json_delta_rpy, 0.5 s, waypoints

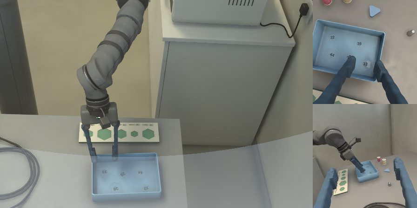R 427 -291 257, 79 61 -7, 61 -79 -1, 124. L 634 -66 89, 37 -19 -91, -60 -80 -8, 42. Camera 1183 -538 1145, -42 52 -75, 71 70 9

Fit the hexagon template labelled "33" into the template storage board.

{"right": {"position": {"x": 0.0, "y": 0.2, "z": 0.0}}, "left": {"position": {"x": 7.0, "y": -7.1, "z": -25.0}, "rotation": {"roll": 2.0, "pitch": 9.3, "yaw": 0.8}, "grip": 0.27}}
